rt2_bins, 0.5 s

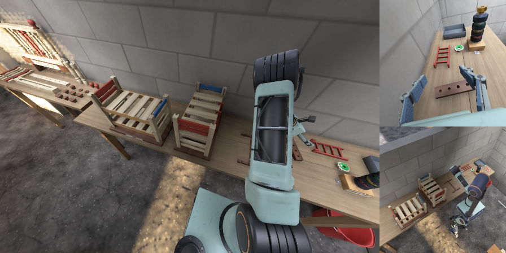R 576 -306 122, 22 -79 -58, -96 -27 1, 98. Base. Camera -10 161 715, 57 21 -80, 35 -94 0

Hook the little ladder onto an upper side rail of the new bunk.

0 158 57 93 126 127 83 74 128 128 128
